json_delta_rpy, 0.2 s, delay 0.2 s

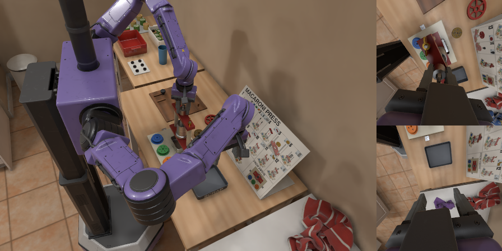R 439 -301 1108, -1 0 -100, 98 21 -1, 70. L 374 15 1030, -1 0 -100, 91 -40 0, 31. Base. Camera 159 -769 1825, 20 64 -74, 97 -24 5

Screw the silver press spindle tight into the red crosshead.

{"left": {"rotation": {"roll": -0.2, "pitch": 0.2, "yaw": -25.7}, "grip": 0.23}}
